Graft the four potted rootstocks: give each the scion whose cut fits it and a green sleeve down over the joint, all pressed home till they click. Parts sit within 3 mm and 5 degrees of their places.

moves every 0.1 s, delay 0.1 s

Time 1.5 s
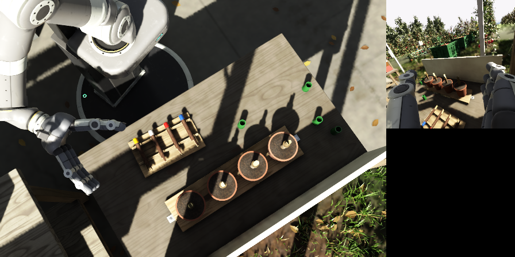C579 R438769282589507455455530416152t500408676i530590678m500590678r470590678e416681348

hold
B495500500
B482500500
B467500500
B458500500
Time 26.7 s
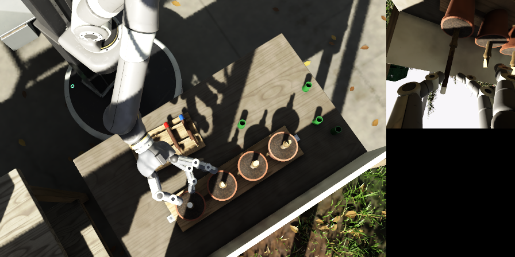C579 R490800259559539430570517569026t500474675i530605671m500523678r470605671e469713384

R512488530487485523500i500512490r500512490e523515543
R523487533487483525500i500509492r500509492e524521550
R532485535485481526500i500506495r500506495e523525554
R541485535485480526500r500504497e521529553
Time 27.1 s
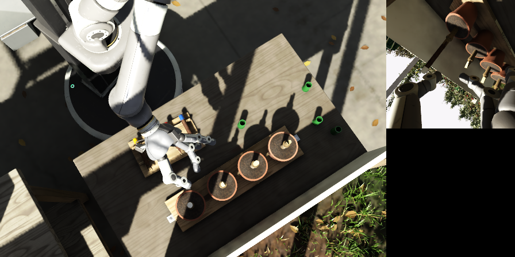C579 R495795272559548435541551576040t500467676i530621660m500531678r470621660e476718403

R548487534486480524500i500502499e517530548
R550489532487480522500e513529540
R551490529487480521500e511527532
R553491527488480519500e510524524
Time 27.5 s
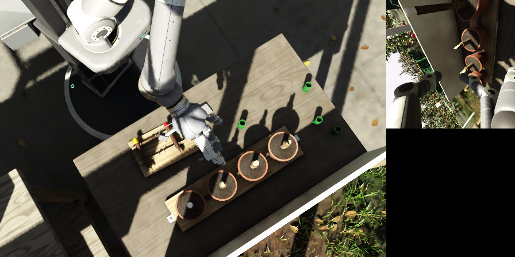C579 R515789288558557442494574567040t500467676i530625657m500531678r470625657e484731424

R554493525489481518500i500501499
R555494522489481517500
R556496521489480516500
R556498520490480516500i500502498
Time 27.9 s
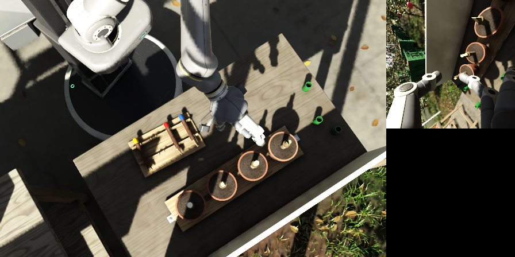C579 R542786300556565449450576542040t500467676i530623658m500531678r470625657e488741433

R556499518490480515500
R556500517490479514500e514515491
R557503515490478514500
R557506514490478514500
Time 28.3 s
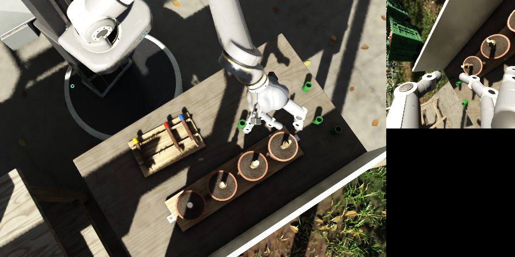C579 R567786308554571456424564510040t500467676i530623659m500531678r470625657e494748431

R557509513490477514500
R556512511490476513500
R555517509489475513500
R553523507489474513500
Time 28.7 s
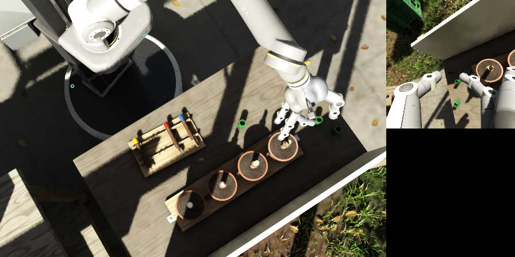C579 R592791314552577463415544472040t500467676i530623659m500531678r470625657e501753421

R551530506490473512500
R544538504491473511500
R537544502491473510500
R528550501491475509500e513531474
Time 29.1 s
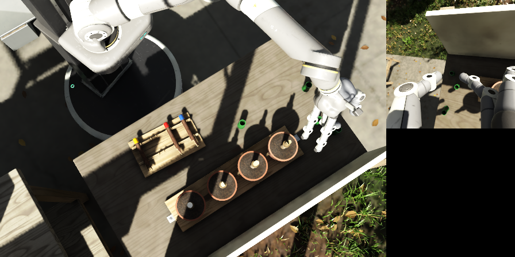C579 R613806316548583472427520434040t500467676i530623659m500531678r470625657e509763406

R519554500492477508500e511532481
R511552499494481506500
R505546498496485504500
R501539499497489503500
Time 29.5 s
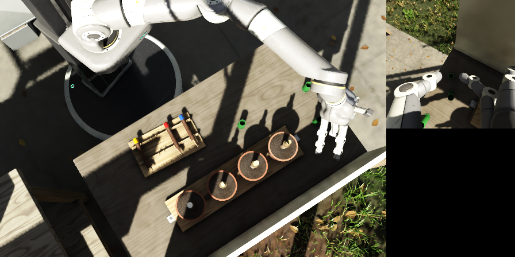C579 R621826317546586477449505414040t500467676i530623659m500531678r470625657e513775396

R500531499498492502500
R500519500499496501500
hold
hold
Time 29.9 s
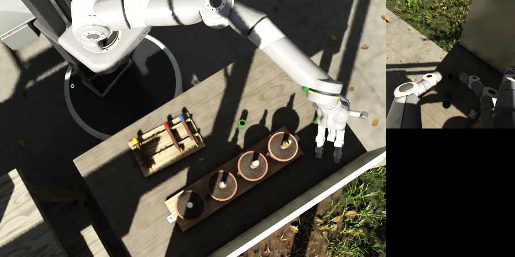C579 R621840316545587480460500408040t500467676i530623659m500531678r470625657e514782395

R499499500
hold
R500503499t500504500i500502498m500496500
R500512498
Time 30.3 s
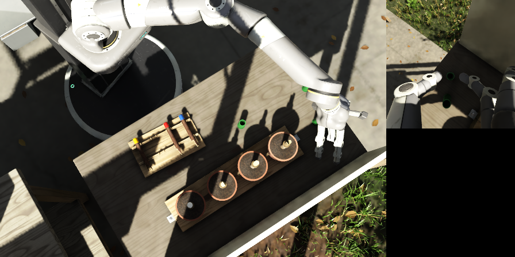C579 R621840317546587480460500408040t500467676i530623659m500531678r470625657e515782395

R500520498500499500500t500504500m500496500
R500521499t500504500m500496500
R500516500t500504500m500496500
R500511500t500504500m500496500
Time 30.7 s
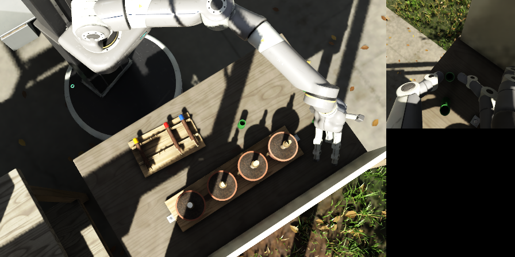C579 R621848316546587481461500408032t500471676i530622660m500526678r470625657e515785394

R500508500t500504500m500496500
Rt500504500m500496500
Rt500504500m500496500
Rt500504500m500496500
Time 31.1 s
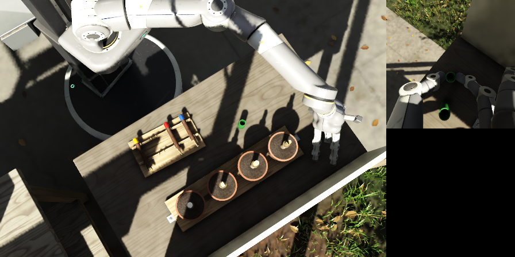C579 R621851316546587481461500408022t500476676i530622660m500521678r470625657e515787395

Rt500501500m500497499
Rt500514494i500500499m500477490r500497503
R499500500t500526488i500497503m500460478r500493506
Rt500532483i500493505m500453471r500491508
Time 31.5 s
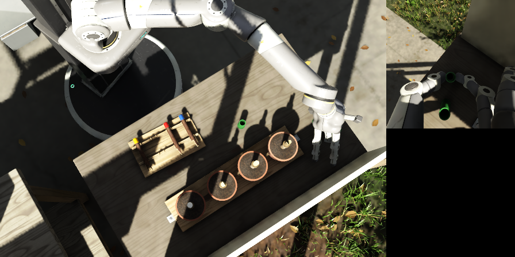C579 R621851316546587480461500408018t500478676i530621660m500519678r470625657e515787395

Ri500493505r500492506
R500495500t500531484i500492506r500492506
R498480499t500530485i500492505m500453471r500492506
R494465497i500492505r500492505
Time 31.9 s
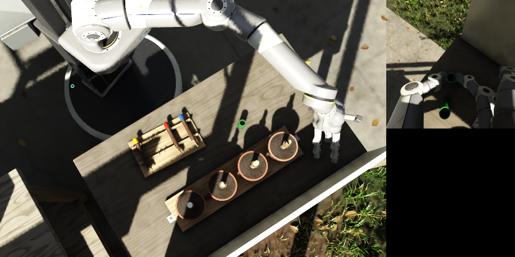C579 R621849316546587481461500408015t500480674i530612667m500519677r470613666e515787395

R485455492r500493505e496476504
R476451487i500493504r500496502e495473506
R469451484r500496502
R465454482i500495503r500500499
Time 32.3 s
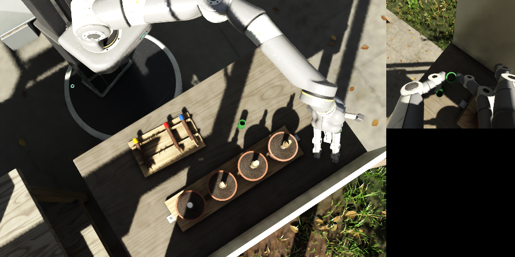C579 R615832313546587480461500408015t500480674i530604672m500519677r470607671e514777397

R462458480
R460461478
R459463478
R457464477
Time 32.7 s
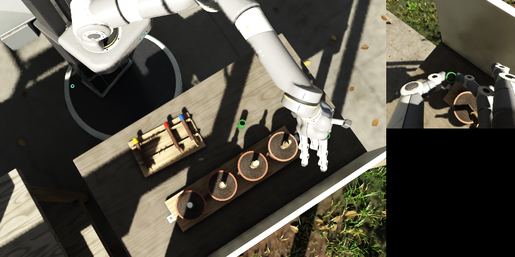C579 R596811303546586480461500408015t500480674i530600675m500519677r470601675e510763399

R455466477
R455468476e489478493
R455469476e490480490
R454471476
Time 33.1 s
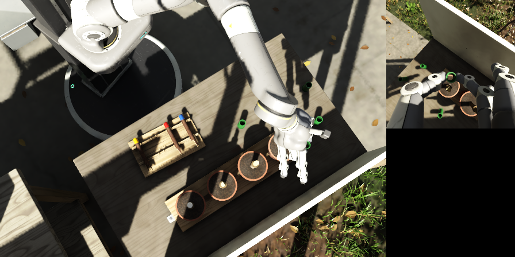C579 R576796293546586480461500408015t500480674i530599675m500519677r470601675e505751397

R453472475500501501500
R453473475500503501500
R453475475500505501500
R451477475501506501500
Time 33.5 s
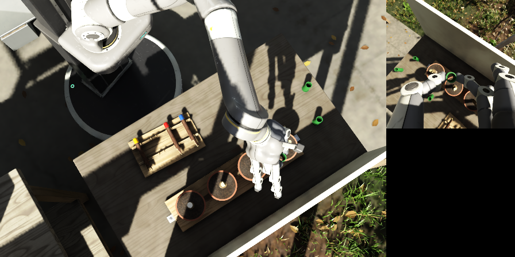C579 R558785284546587479459500409015t500480674i530599675m500519677r470601675e499742392

R451478474501508501500e490488486
R450480474500510502500
R451483475500511502500
R450484474500512501500
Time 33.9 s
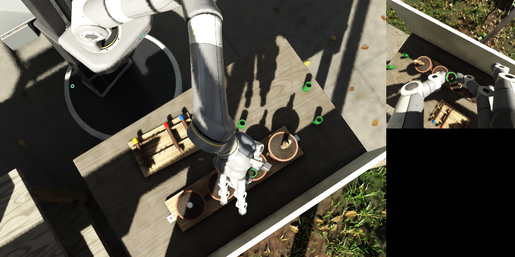C579 R533774271541587474447500415015t500480674i530599675m500519677r470601675e495736386

R449487473500514501500
R449491474499517501500
R450497474498519501500e504507489
R454502477498520501500
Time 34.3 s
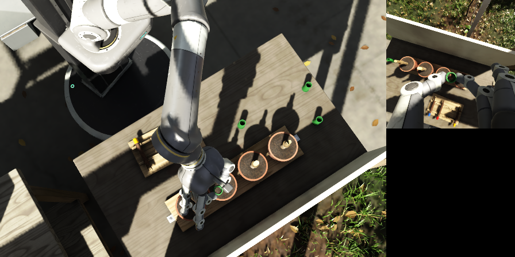C579 R510769259533588465428499430015t500480674i530599675m500519677r470601674e491733380

R466508483498518501500
R479510489498514500500
R487511493499509500500
R491510495499506500500
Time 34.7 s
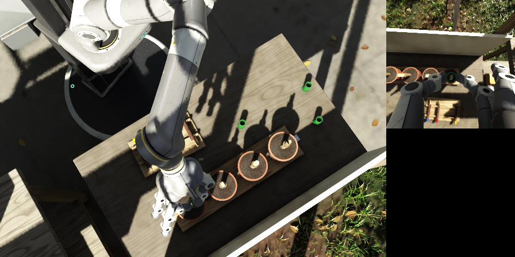C579 R497772253524587457415497448015t500480674i530599675m500519677r470601674e495737377

R495506498
hold
R500500500
hold
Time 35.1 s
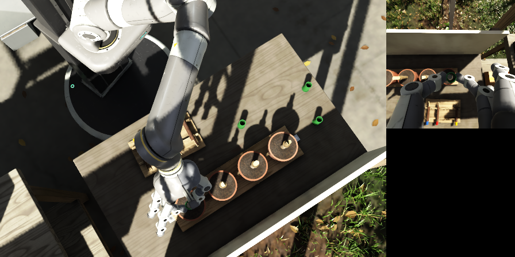C579 R494775251522586455412497453015t500480674i530599675m500519677r470601674e496739377

hold
R501505501500500502500
R501512502500500503500
R501518502
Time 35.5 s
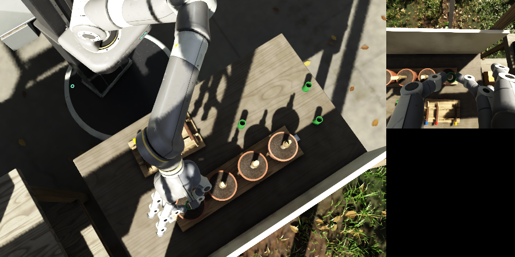C579 R494776251521587455412496453015t500480674i530599675m500519677r470601674e497740377

R500522501500500501500
R500530500
R501539500e512520501
R500543500e512522501
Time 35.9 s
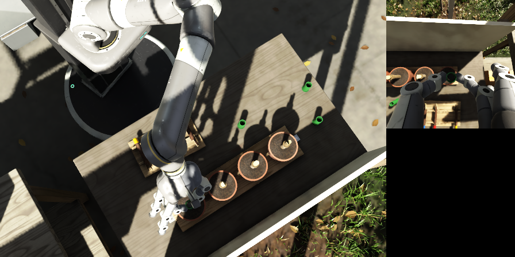C579 R495788252519587455412494452015t500480674i530599675m500519677r470601674e500745378

R500542500e511520501
R500537500e509517500
R499532500e507515500
R499524500e505512500
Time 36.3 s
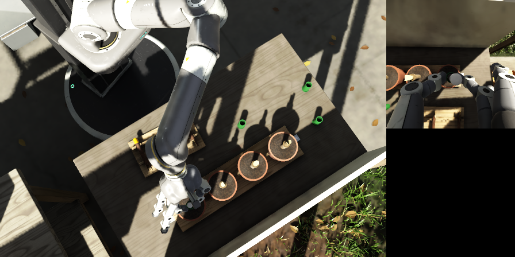C579 R495806252519587455412494452015t500480674i530599675m500519677r470601674e505754379

R500518501e504509500
R500514501
R500512500
R500514500
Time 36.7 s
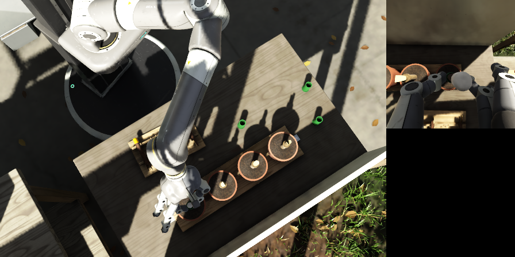C579 R495812252519587454412494453015t500481674i530599675m500519677r470601674e507758379

R500517500
R500517500
hold
R500509500
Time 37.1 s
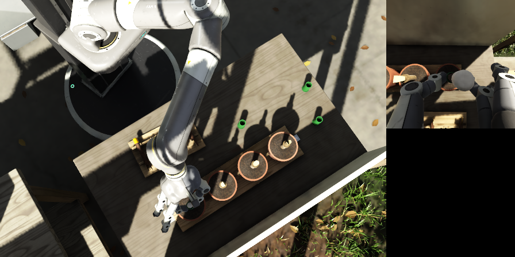C579 R495813252519586453412494453015t500481673i530599675m500519677r470601674e507759379

R500505500
R500504500
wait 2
R500502501t500516494m500474489r500504498
R500500501t500501500m500499500r500501500
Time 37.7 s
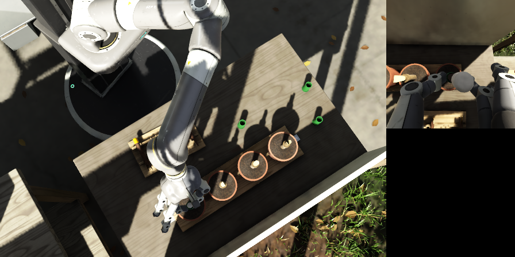C579 R495813251519587454412494453015t500481674i530599675m500519677r470601674e507758379

R500499501t500499500m500501500
R499497502t500498500m500502500
R497491506t500497499m500502499
R493485511t500494500i500507496m500504500r500508495
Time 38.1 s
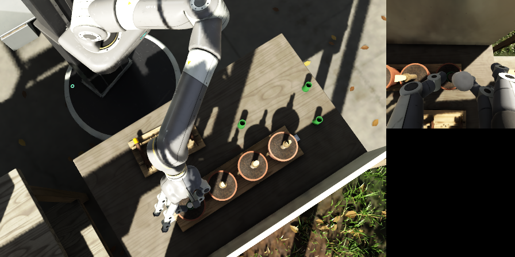C579 R495813252519587454412494453020t500479674i530599675m500522678r470601675e506757379

R487481519501500501500t500493501i500514491m500505500r500516489
R481481527503500502500i500519487r500513491e497489517
R473485536504500504500i500517488r500515489
R467492542504501504500t500498501i500512491
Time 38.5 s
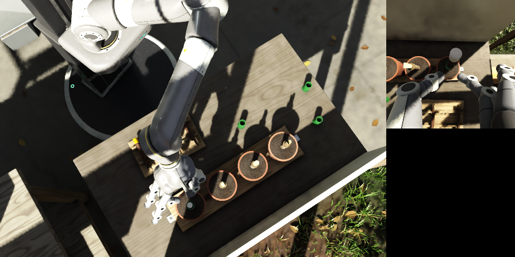C579 R489805260518588456412494453031t500472675i530611667m500526678r470609670e505753385

R464500544504501504500i500507494r500509493
R463508543504501505500r500505496
R464517541505500505500r500505496e503508520
R465524540504500504500i500503497e504511516
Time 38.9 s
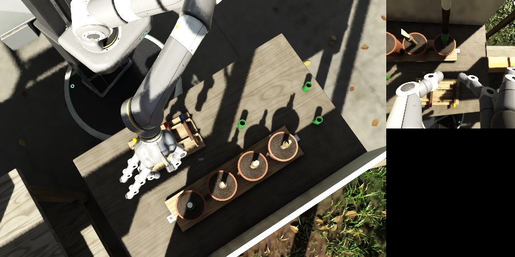C579 R474804279512591460412491453033t500471676i530622659m500527678r470618663e505751397

R466531535r500505496e505513513
R468537531502501501500r500504496e506514508
R472544525i500504496e507516502
R477547518501500501500e507516496
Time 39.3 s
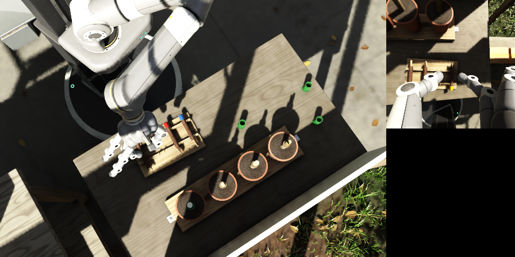C579 R460815293509592463412490453033t500470676i530622660m500527678r470623659e507757403

R484543510e506515492
R491536503i500504496
R496525498i500503497
R499515497
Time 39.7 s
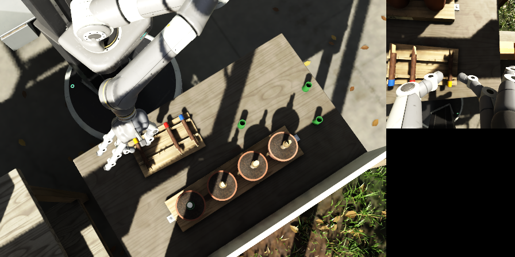C579 R451836300508593464412490453034t500470676i530622659m500527678r470625657e509763400

R500507498
hold
hold
R502510496t500504500m500497500
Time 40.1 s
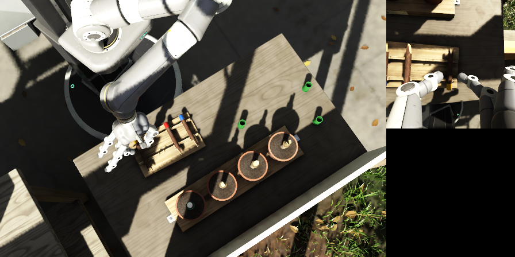C579 R451841299508593464412489453034t500470676i530621660m500527678r470625657e510764398

R503520492t500505500m500496500
R502521491
R501517493t500505500m500496500
R501512496t500505500m500496500
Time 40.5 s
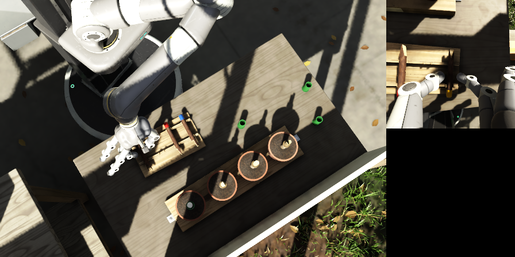C579 R452847296508593464412490453026t500474676i530621660m500524678r470625657e511766394

R501507498t500505500m500496500
R500503499t500505500m500496500
Rt500505500m500496500
R500500500t500505500m500496500
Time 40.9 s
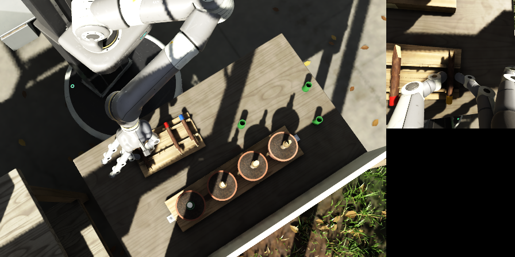C579 R452851295508593464412489453017t500480676i530621660m500520678r470625657e511768393

Rt500499500m500496500
Rt500501500m500499500
Rt500512495i500501499m500482492r500496503
Rt500525488i500498502m500465481r500493506
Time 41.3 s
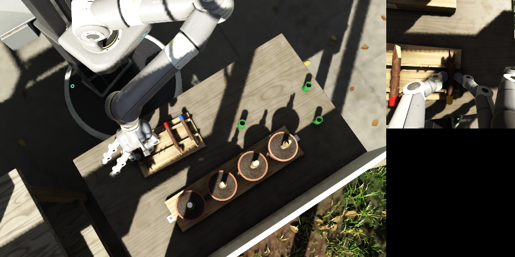C579 R452851295508593464412489453013t500481676i530621660m500517678r470625657e511768393

Rt500533481i500494504m500454470r500493506
R500498500500502500500t500532482i500493506m500455471r500492506
R501489499501509496500i500493505r500492506
R503479499502518493500i500492505r500492505e495483506
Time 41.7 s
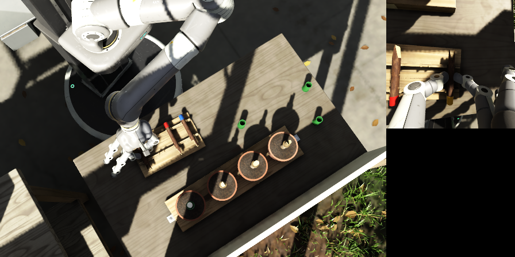C579 R452851295508593464412490454007t500484675i530615665m500515677r470617663e511768393

R507470497503527490500i500492505r500492505e493479512
R513465496503531488500i500492505r500492505
R517464494503531488500i500492505r500492505e485466518
R521464492503530488500i500493504r500492505e479458519
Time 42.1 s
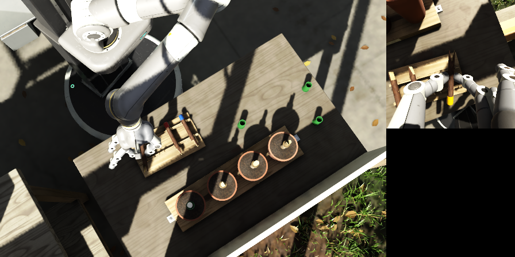C579 R455840294508593464401502484007t500485675i530607670m500515677r470609669e508758397

R524464491502530489500r500491504e481468516
R526465490502529489500r500492504e489484513
R529467489502529489500
R530469489503528489500i500498501
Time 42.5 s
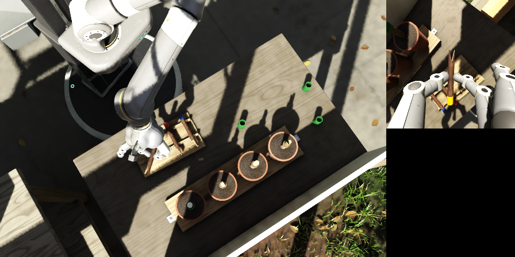C579 R466822290508593464409521535007t500485675i530600675m500515677r470597675e501745405

R531469488503528488500
R533470488502529488500
R535471487502530487500
R537473487500530483500
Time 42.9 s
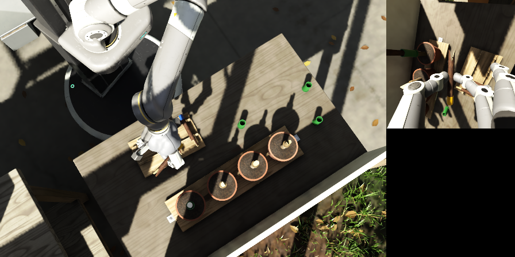C579 R480809285508593464437533571007t500485675i530598675m500515677r470595676e498742406

R536476487497529479500e499499505
R535479488495528477500
R533483488495526475500
R530487488495523472500
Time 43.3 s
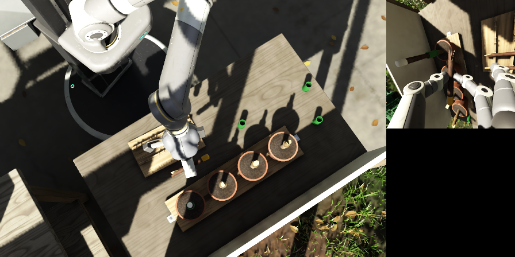C579 R496798279517588456486547587007t500485675i530598675m500515677r470595676e498741408

R527490489494522470500
R525493490495520469500
R523497491496517468500e495498512
R519500491497515466500e495497508
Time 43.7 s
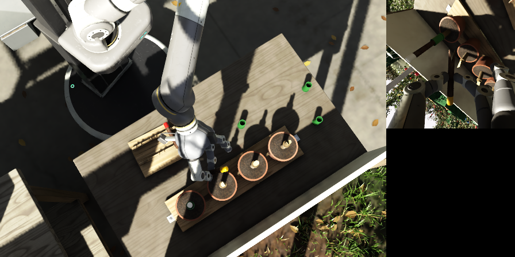C579 R508793274533575443531549581007t500485675i530598675m500515677r470595676e496740413

R516503492497513466500e492491503
R511505494499511469500e492488498
R506506495500509473500
R503506495501506478500
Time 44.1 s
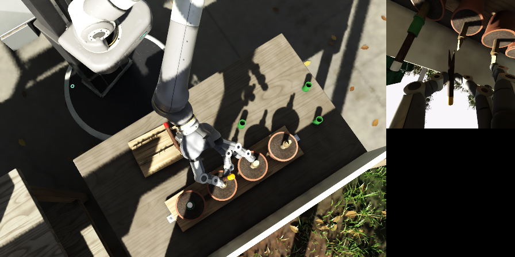C579 R518793270552549430571522568007t500485675i530598675m500515677r470595676e493737414

R502506496502504483500
R500503497502503490500
hold
hold
